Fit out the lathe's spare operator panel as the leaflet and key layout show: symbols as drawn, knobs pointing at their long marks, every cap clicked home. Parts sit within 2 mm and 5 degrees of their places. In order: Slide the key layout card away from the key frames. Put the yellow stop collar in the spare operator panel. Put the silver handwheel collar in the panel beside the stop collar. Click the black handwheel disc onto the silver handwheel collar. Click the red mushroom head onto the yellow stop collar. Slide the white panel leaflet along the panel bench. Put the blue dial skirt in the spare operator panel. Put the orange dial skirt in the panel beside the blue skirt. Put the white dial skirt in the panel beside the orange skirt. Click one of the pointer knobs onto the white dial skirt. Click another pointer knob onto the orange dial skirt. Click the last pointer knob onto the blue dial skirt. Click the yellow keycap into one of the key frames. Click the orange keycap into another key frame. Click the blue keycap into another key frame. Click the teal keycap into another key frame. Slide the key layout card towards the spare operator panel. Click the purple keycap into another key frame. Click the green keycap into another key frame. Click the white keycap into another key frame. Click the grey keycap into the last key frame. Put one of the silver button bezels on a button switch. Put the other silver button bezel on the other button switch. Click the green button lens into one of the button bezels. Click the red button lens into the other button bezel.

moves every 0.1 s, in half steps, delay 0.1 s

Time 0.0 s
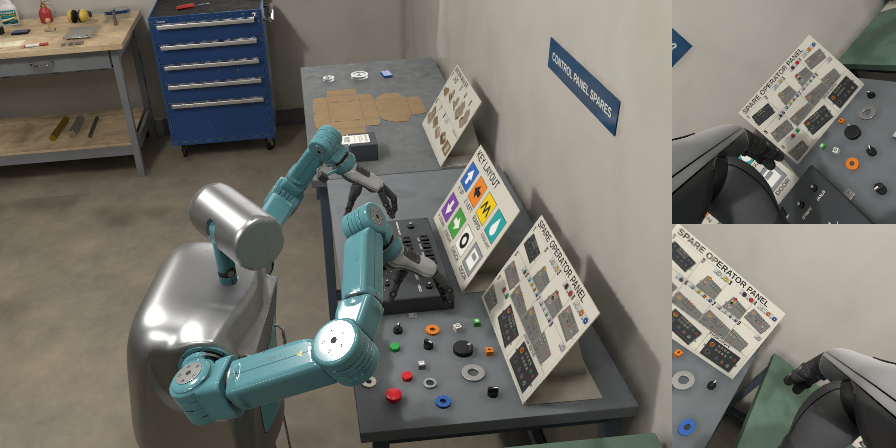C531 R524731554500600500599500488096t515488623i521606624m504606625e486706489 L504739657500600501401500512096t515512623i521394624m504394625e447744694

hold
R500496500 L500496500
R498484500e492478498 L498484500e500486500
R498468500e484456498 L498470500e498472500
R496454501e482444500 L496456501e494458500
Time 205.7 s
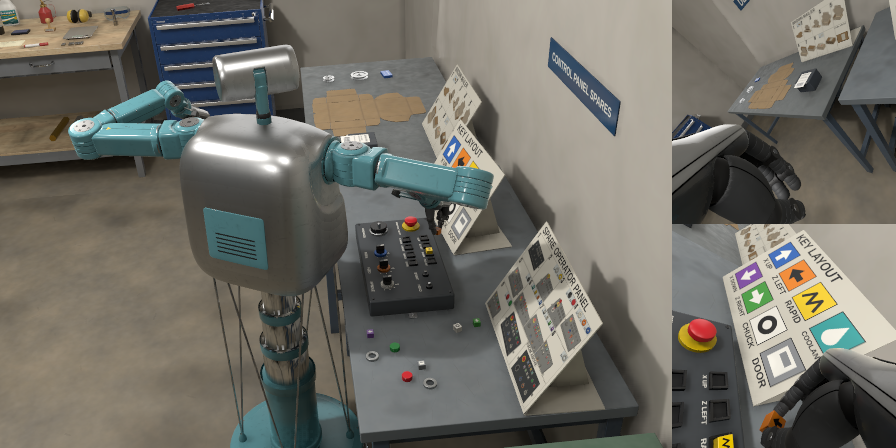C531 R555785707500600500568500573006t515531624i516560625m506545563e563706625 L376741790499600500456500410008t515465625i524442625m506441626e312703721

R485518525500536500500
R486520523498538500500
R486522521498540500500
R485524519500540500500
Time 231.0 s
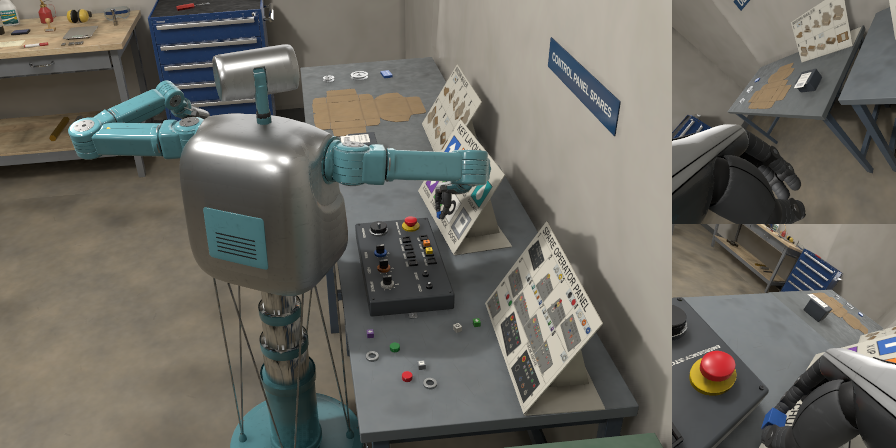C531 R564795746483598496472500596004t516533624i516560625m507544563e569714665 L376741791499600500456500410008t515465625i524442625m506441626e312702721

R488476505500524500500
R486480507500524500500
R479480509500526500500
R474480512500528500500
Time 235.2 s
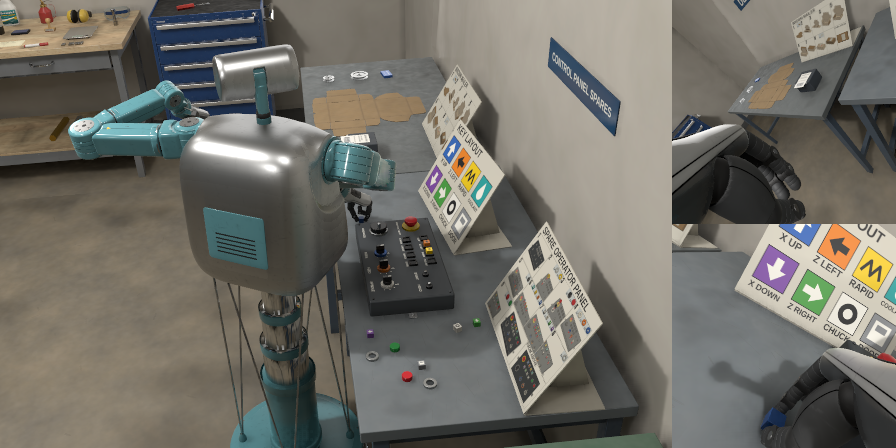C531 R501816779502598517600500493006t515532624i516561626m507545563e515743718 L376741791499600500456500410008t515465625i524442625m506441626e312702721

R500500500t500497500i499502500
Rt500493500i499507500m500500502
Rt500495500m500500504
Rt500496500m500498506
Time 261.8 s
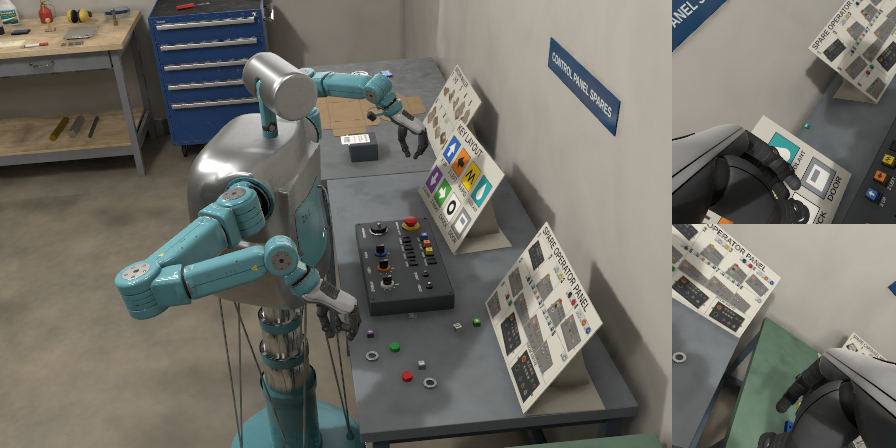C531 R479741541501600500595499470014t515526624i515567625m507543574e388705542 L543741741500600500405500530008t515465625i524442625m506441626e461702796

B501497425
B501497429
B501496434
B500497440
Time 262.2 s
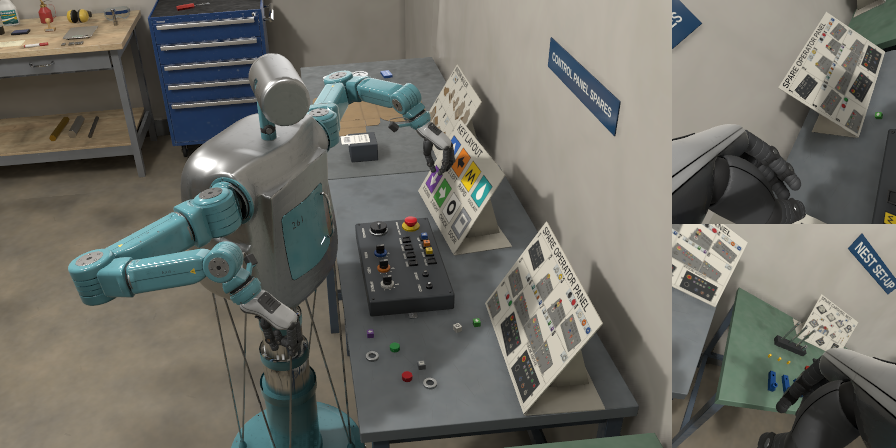C531 R450741533501600500586499449014t515526624i515567625m507543574e361705555 L557741714499600500414500551008t515465625i524442625m506441626e490702786

B500498448
B500498456
B501498465
B501499474
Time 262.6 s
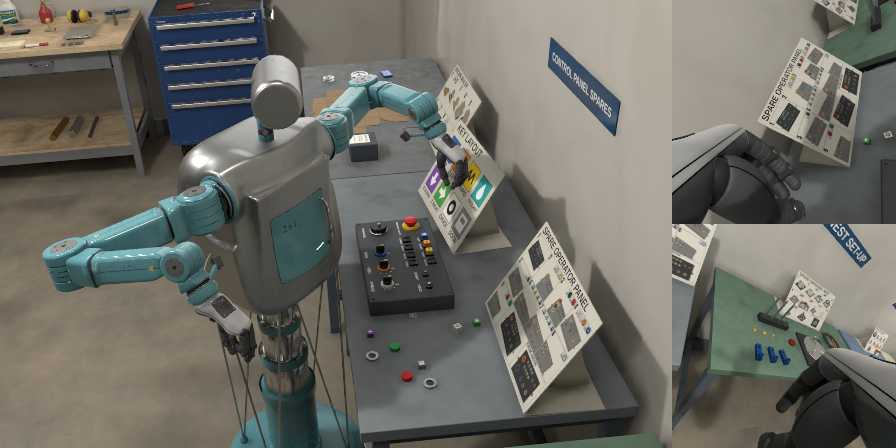C531 R430741532501600500577499437014t515526624i515567625m507543574e344705568 L563741694500600500423500563008t515465625i524442625m506441626e509702774

B500499484
hold
hold
hold
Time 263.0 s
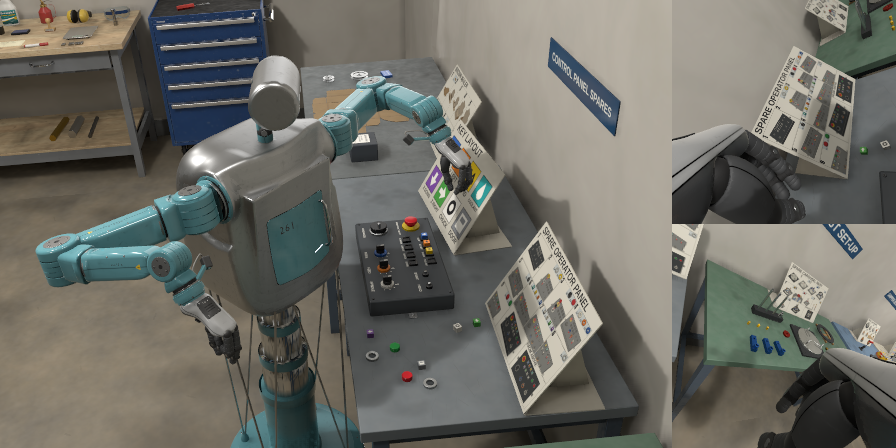C531 R424741532501600500575500434014t515526624i515567625m507543574e338705572 L564741689500600500425500567008t515465625i524442625m506441626e515702770

hold
L500500500
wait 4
Lt500506501i500492502m500504497
Lt500521503i498476504m499514483
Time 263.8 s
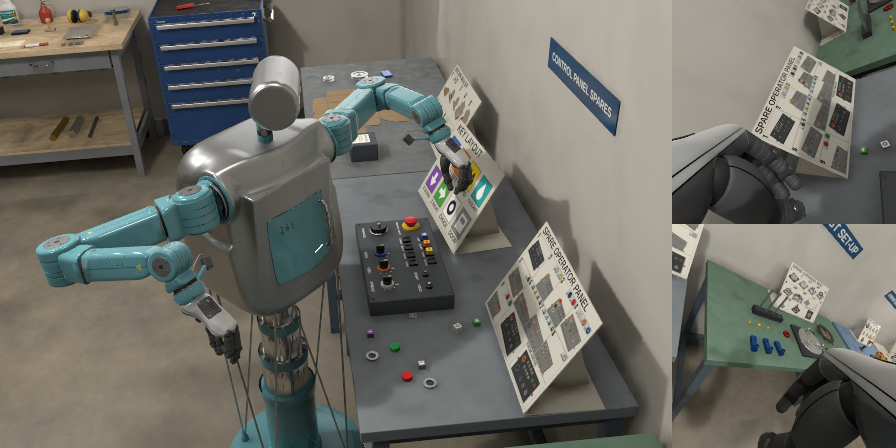C531 R424741532500600500575500434014t515526624i515567625m507543574e338705572 L564741689500600500425500566008t515465625i524441625m506441626e514702770

Lt500536501i496464501m499517464
Lt501536498i493464496m498510459
Lt501528496i494476495m501501472
Li495488496m501499486
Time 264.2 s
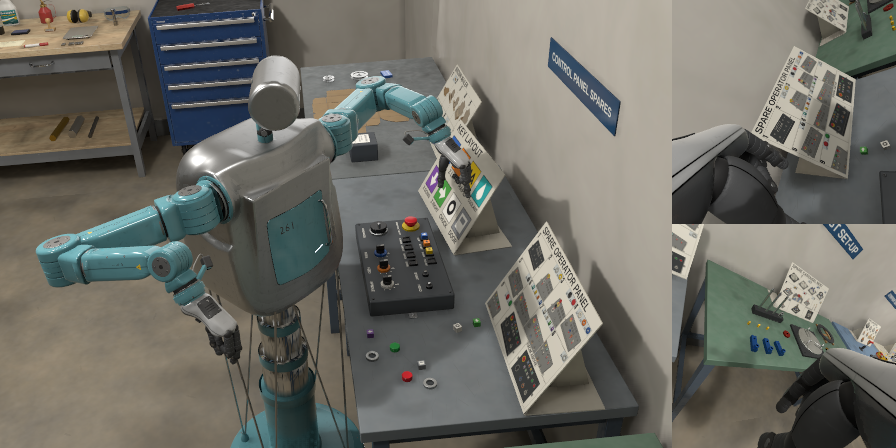C531 R424741532500600500575500434014t515526624i515567625m507543574e338705572 L564741689500600500425500566056t515502626i519401626m505458584e514702770

Lt500507498m501500495
Lm501499496
hold
hold
L516490504500490500500t500493501i500502500
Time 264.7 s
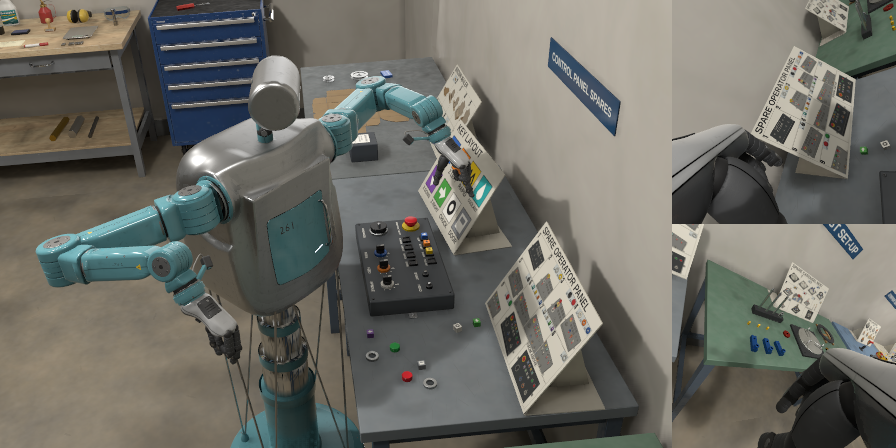C531 R424741532500600500575500434014t515526624i515567625m507543574e338705572 L564741689500600500425500566070t516512623i516398625m506456575e514702770

L533482506500482500500t500487501i500507500
L559488511500476500500t500484501i500510500
L579506515500474500500t499487500i499508499
L590526518500472500500t499487500i499509499
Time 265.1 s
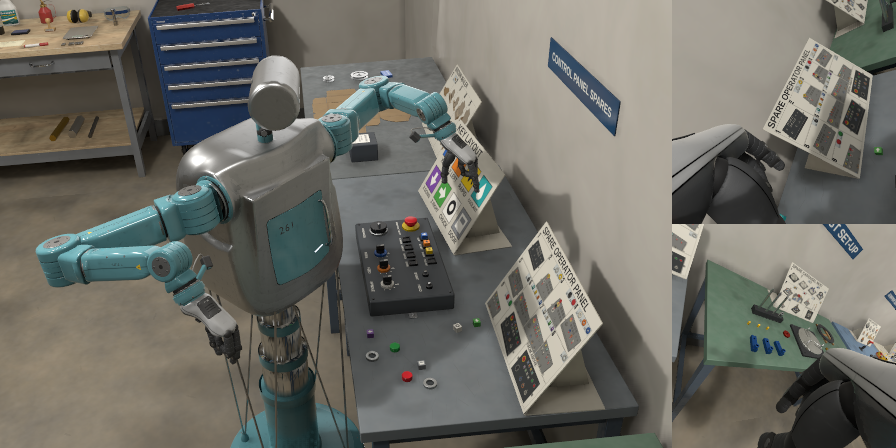C531 R424741532500600500575500434014t515526624i515567625m507543574e338705572 L570739690500600500419500558053t516500624i516407626m506456574e518702768

L595542517500474498500t500486500i500511500
L593556517500476498500t500487500i500512500
L588564518500478498500t500490500i500512500
L582570516500480498500t500491500i500512500
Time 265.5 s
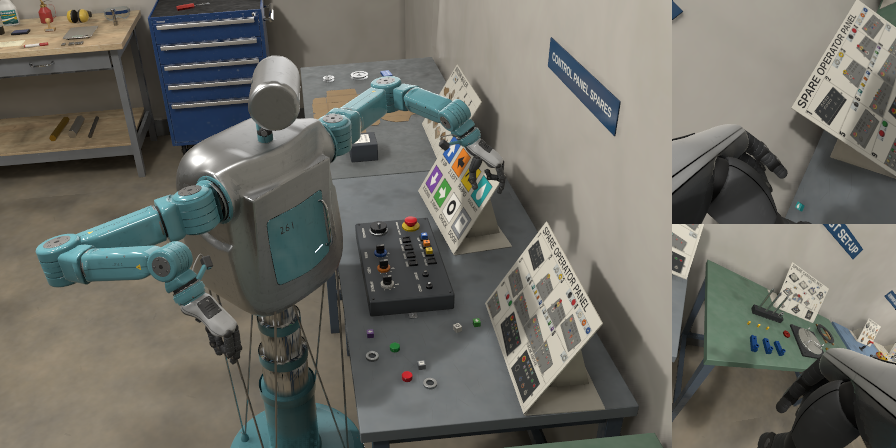C531 R424741532500600500575500434014t515526624i515567625m507543574e338705572 L589747694499600500409499542031t515484624i515419625m506456574e526701764

L579574515500482498500t500503500i500502500
L575580514500482498500t501494499i501508499m500500499
L573584514500482498500t500499500i500503500m499500500
L569586513500484498500t500496500i500504500
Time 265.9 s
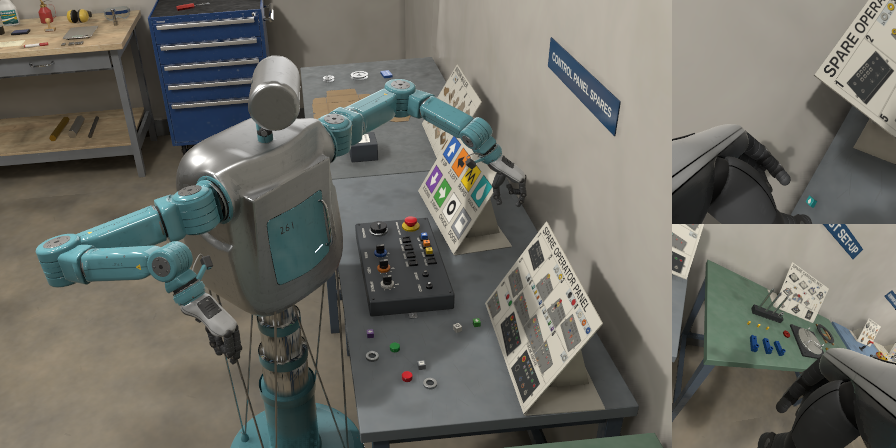C531 R424741532500600500575500434014t515526624i515567625m507543574e338705572 L606762697499600500404499529021t515479624i515429625m507456574e534702757

L567588513500484498500m500500501
L563590513500484498500t501488497i502513497m500500498
L559592513500484498500t500499500i500501500m501500500
L555592512500484498500t500496499i500504499e541530436
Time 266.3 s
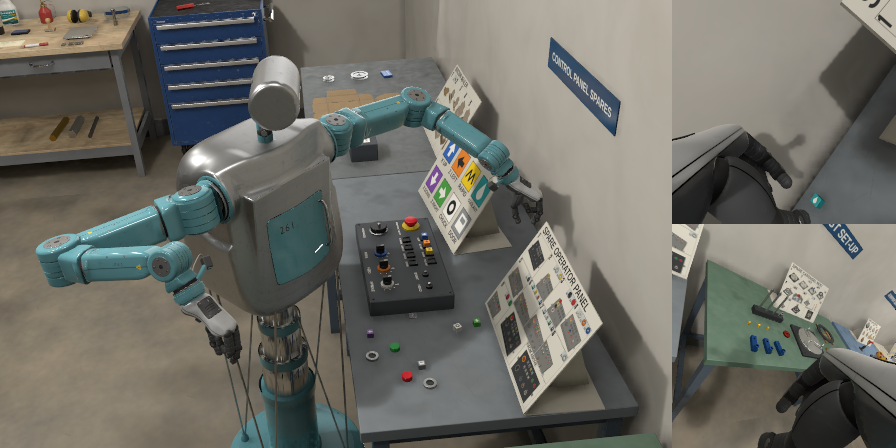C531 R424741532500600500575500434014t515526624i515567625m507543574e338705572 L620780700499600500402499517012t515473624i516435625m506456574e543706747

L553590509499486498500t499504501i498494501m500500501
L548580508499486498500i499496501
L537574507500488498500
L528562505500488498500
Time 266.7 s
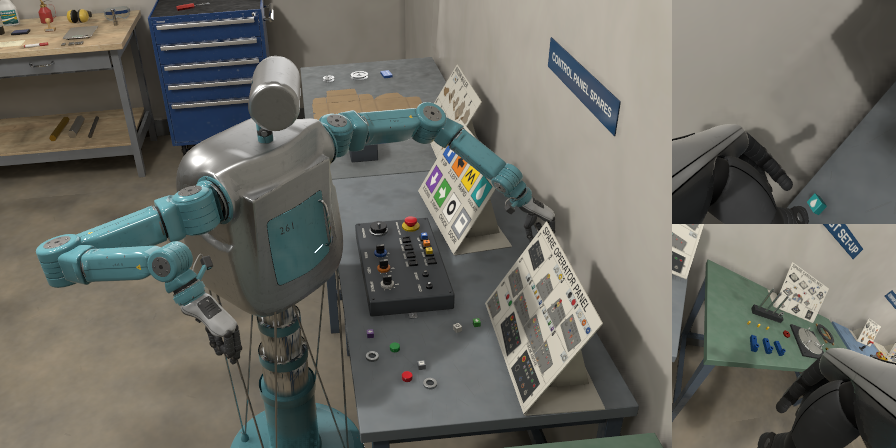C531 R424741532500600500575500434014t515526624i515567625m507543574e339706572 L631798702499600500400499507012t515472624i515434625m506456574e551714733

L520548503500488498500
L512528503
hold
hold
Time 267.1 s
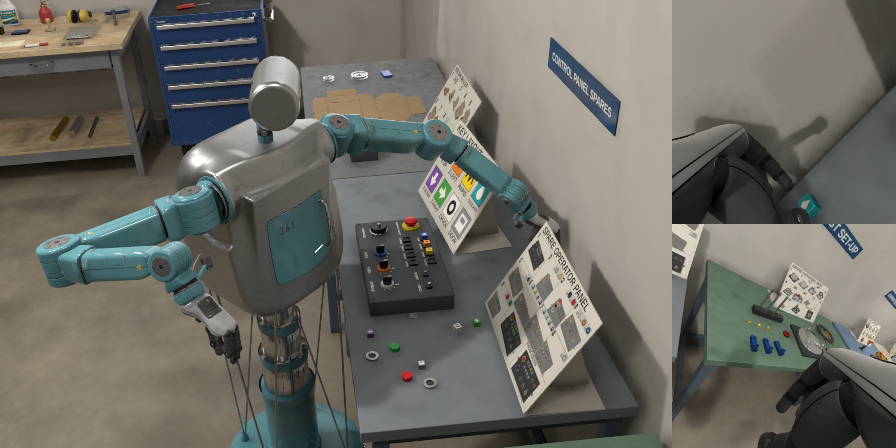C531 R424741532500600500575500434014t515526624i515567625m507543574e339706572 L635808703499600500400499499014t515473624i515433626m506456574e553721724

hold
L502512500
L504524499
L502530499
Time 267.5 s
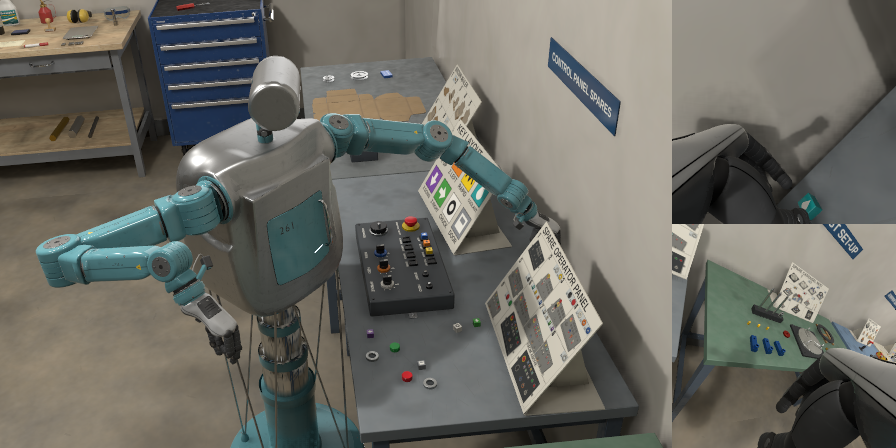C531 R424741532500600500575500434014t515526624i515567625m507543574e339706572 L635809703500600500400500499014t515474624i515433626m506456574e553722723

L502526500
L500522500
L500516500
L500510500
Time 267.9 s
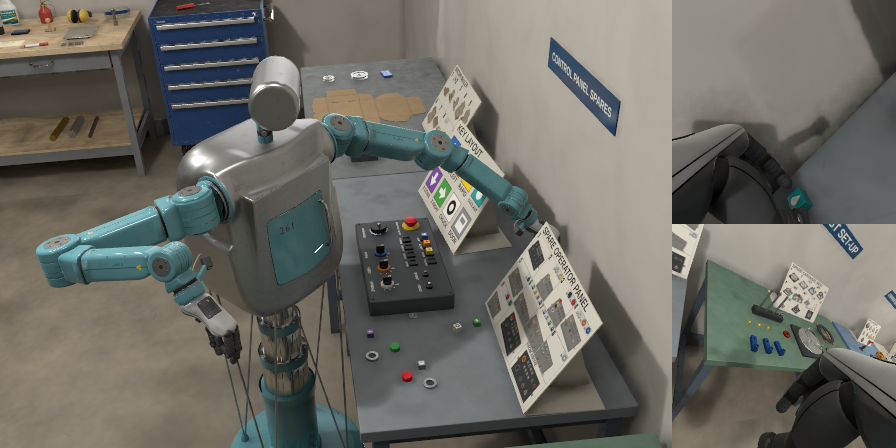C531 R424741532500600500575500434014t515526624i515567625m507543574e339706572 L636815703500600500400500499014t515474624i515433626m506456574e553727719

hold
hold
hold
Lt500496501i500505500
hold
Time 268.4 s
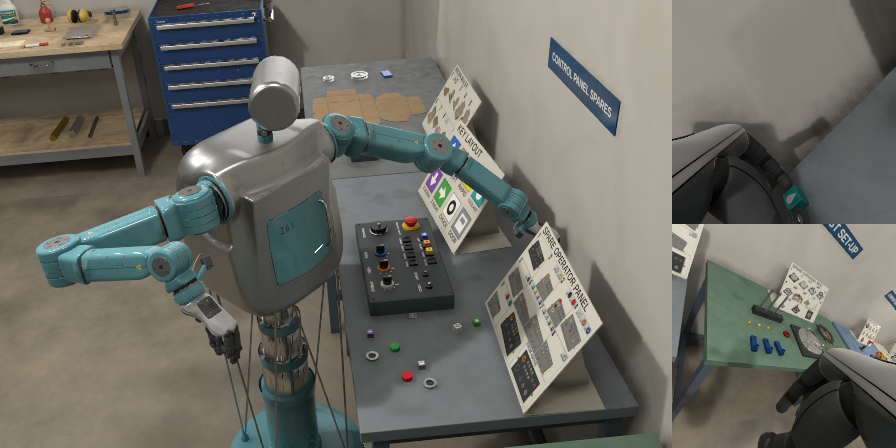C531 R424741532500600500575500434014t515526624i515567625m507543574e339706572 L636816703500600500400500499014t515473624i515433626m506456574e553728718

Lt500495500i500506500
Lt500494500i501506500
Lt500494500i501506500
Lt500497499i500504499
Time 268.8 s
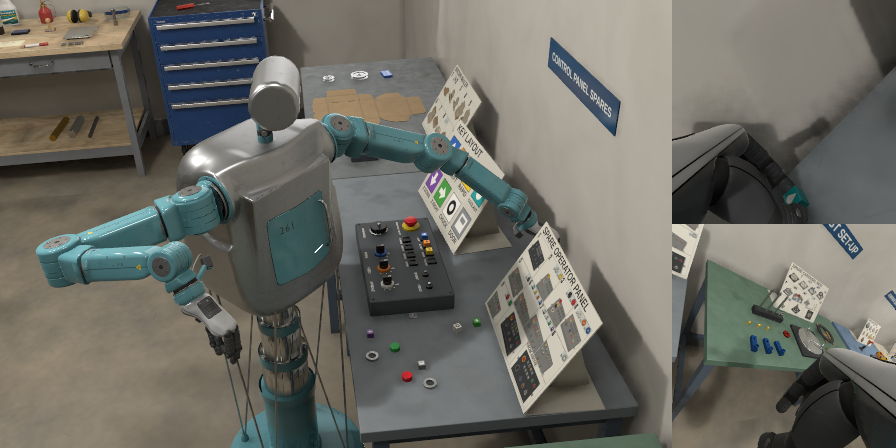C531 R424741532500600500575500434014t515526624i515567625m507543574e339706572 L636816703500600500400500499006t515469625i516439626m506456574e553728718

Lt501493497i501507497m500500498
Lt501492497i501508497m500500497
L500494500t501490497i502509497m500500497
L500480498m500500497
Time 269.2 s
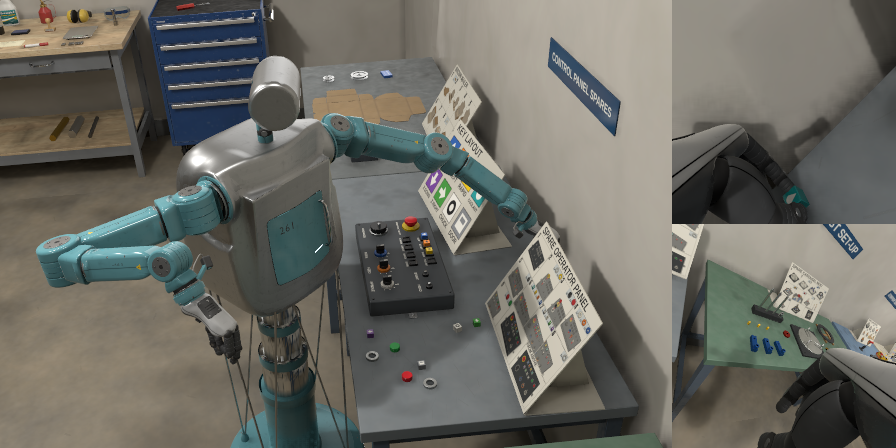C531 R424741532500600500575500434014t515526624i515567625m507543574e339706572 L636816703500600500400500499005t515468624i516440625m506456572e553728718

L500472498500498500500m500500497
L499474498500496500500m500500497
L495482497500496500500
L495484495500496500500t501491498m500500497
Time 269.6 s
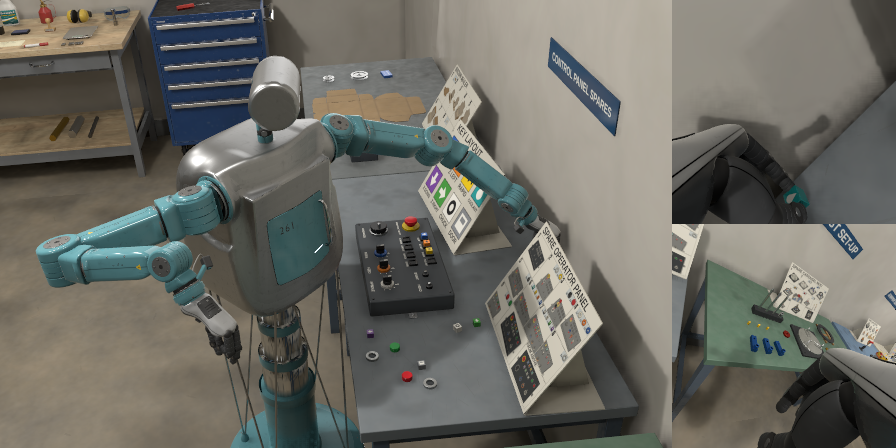C531 R424741532500600500575500434014t515526624i515567625m507543574e338706572 L636811702500600500400500498005t515468624i516440626m506456568e553724721

L493484494
L494484492500498500500
L492486492500498500500m500500497e502482507
L494486492500496500500
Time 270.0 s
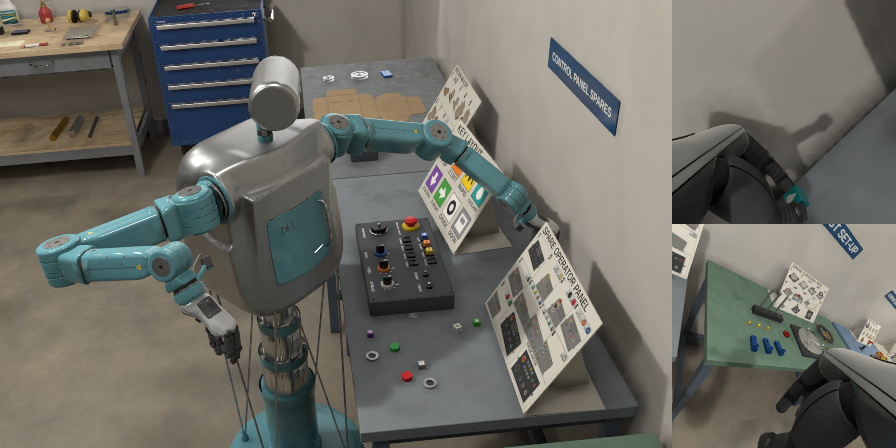C531 R424741532500600500575500434014t515526624i515567625m507543574e339706572 L634808701500600500400500496005t515468624i516440626m506456566e553721724

L492486492
L490486491500496500500
L490484489
L490484489
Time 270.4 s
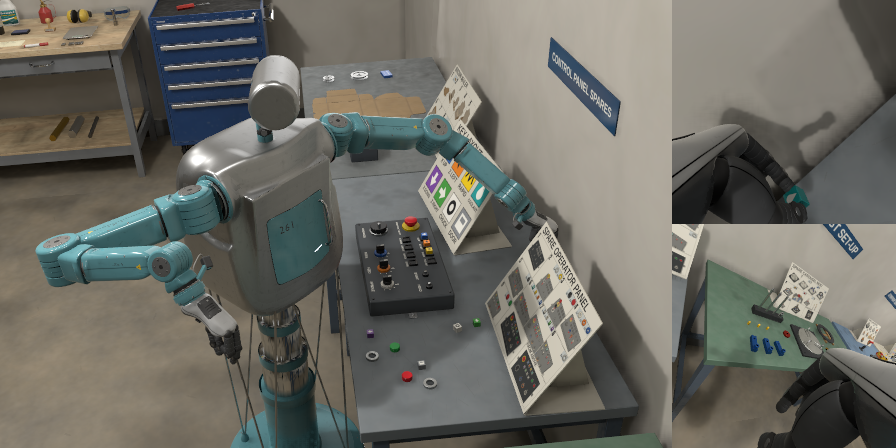C531 R424741532500600500575500434014t515526624i515567625m507543574e338705572 L632805699500600500400500493005t515468624i516440626m507456563e553718726

L488484489500498502500
L488484489500496502500
L488484489500496500500
L489484487500496500500
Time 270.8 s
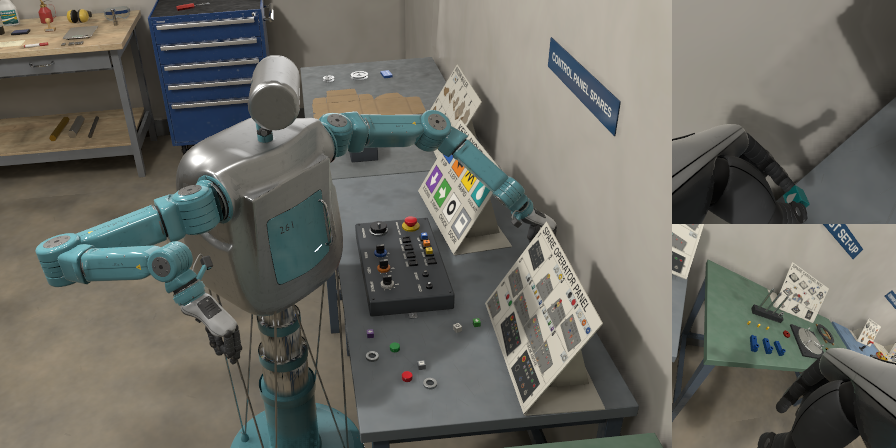C531 R424741532500600500575500434014t515526624i515567625m507543574e338705572 L630801697500600500400500491005t515468624i516440626m507456563e553716728

L487484486500496500500
L485484486
L485484486500496500500
L485484484
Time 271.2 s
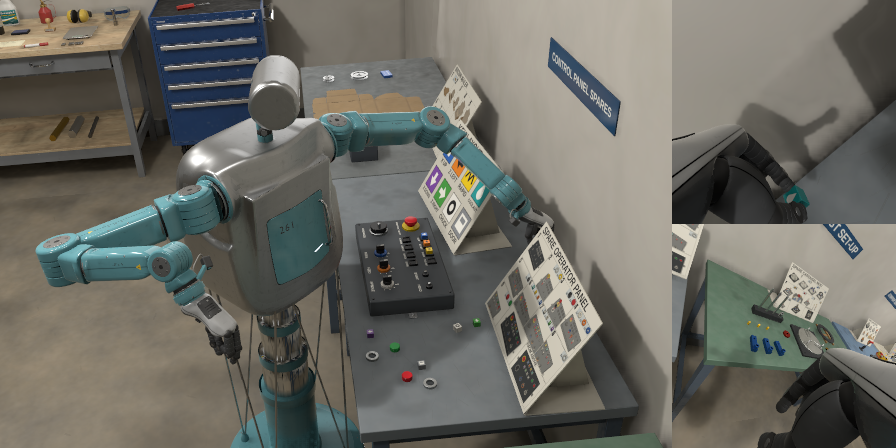C531 R424741532500600500575500434014t515526624i515567625m507543574e338705572 L627798694500600500401500489005t515468624i516440626m507456563e552714730

L484484482500496500500
L484482482500496502500
L482482483500496502500t502491498i500509498m500499499
L482482483500496500500
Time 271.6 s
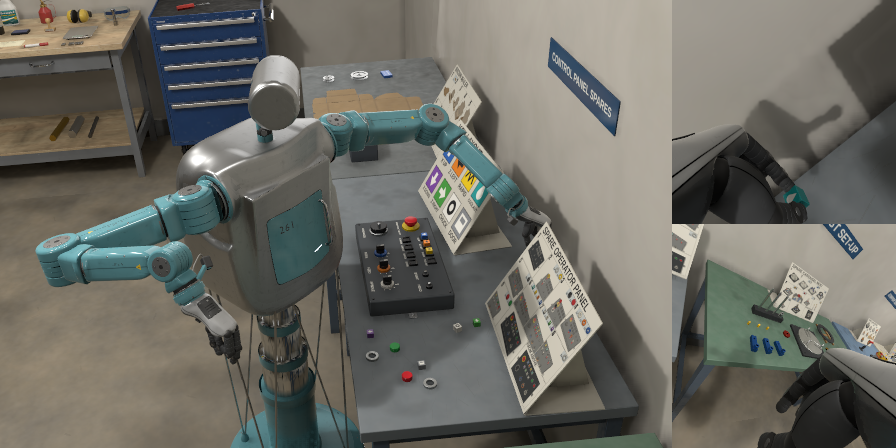C531 R424741532500600500575500434014t515526624i515567625m507543574e338705572 L624794691500600500401500486005t515468624i516440626m507456563e552712731

L480482481500496500500
L481482479500496500500
L479482478500496500500
L477482478500496500500
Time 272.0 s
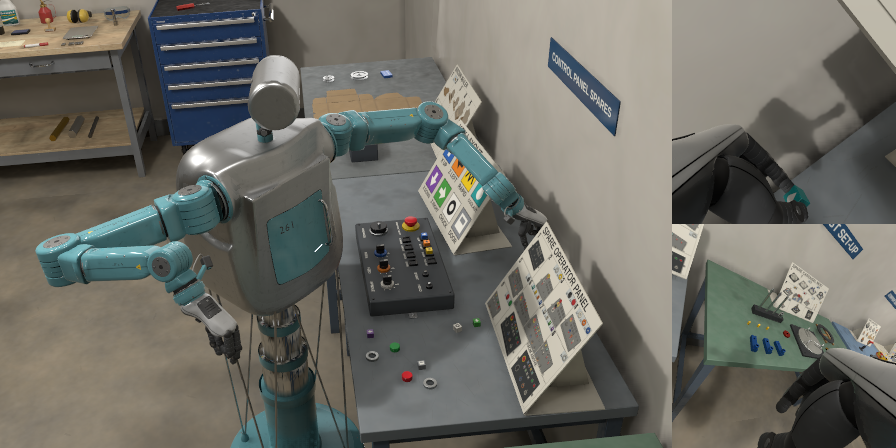C531 R424741532500600500575500434014t515526624i515567625m507543574e338705572 L620791686500600500401500483005t516468625i515440626m507455562e552711732

L477480476500494502500
L477480476
L476482473502496500500
L473482475502494500500
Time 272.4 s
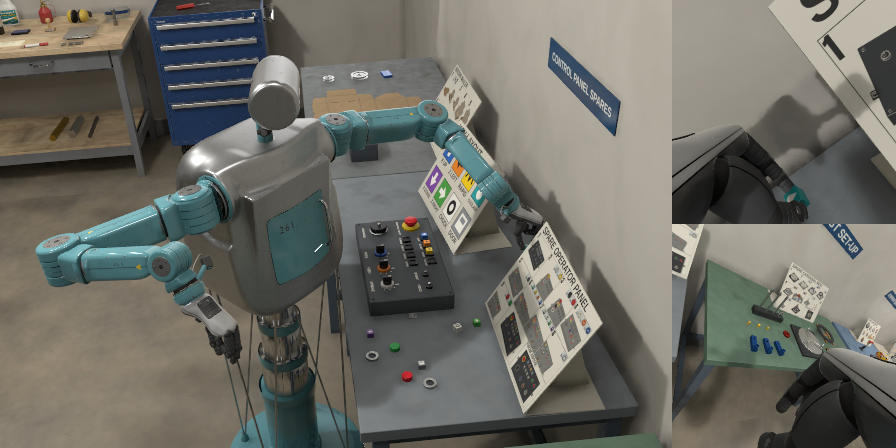C531 R424741532500600500575500434014t515526624i515567625m507543574e338705572 L615786681500600500402500480005t516468625i515440626m507455562e552710732

L472480472500494500500
L472480470500494500500e504490493
L470482470500494500500e508490485
L471482468
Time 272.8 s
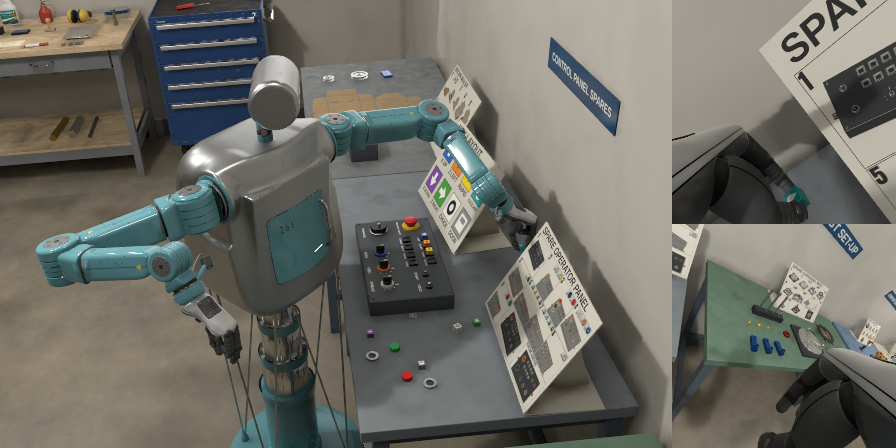C531 R424741532500600500575500434014t515526624i515567625m507543574e338705572 L609782676500600500403500475005t516468625i515440626m507455562e553709731

L469484468500496502500
L469482468500494502500
L467484467500492500500
L466484465500494500500
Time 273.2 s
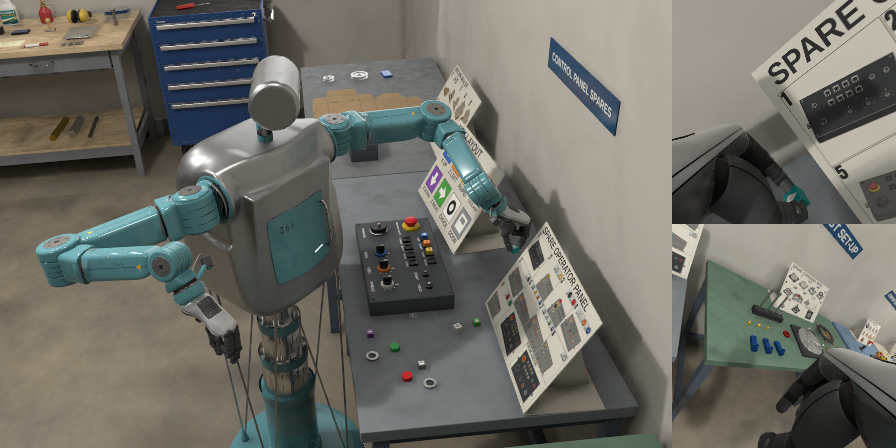C531 R424741532500600500575500434014t515526624i515567625m507543574e338705572 L603779669500600500404500472005t516468625i515440626m507455562e554708728

L466486465500494500500
L464486464500494500500
L464486462502492500500
L462488462501492502500t500492498i502510497
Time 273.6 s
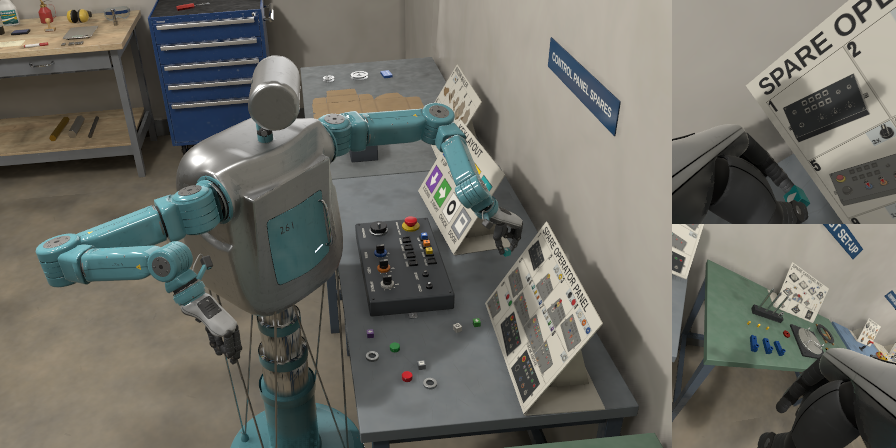C531 R424741532500600500575500434014t515526624i515567625m507543574e338705572 L595776662501600500406501467005t516468625i515440626m507455562e556709723

L463488460500494502500e510498461
L460490461500494500500e509494463
L460492461500492500500
L459494459500492500500
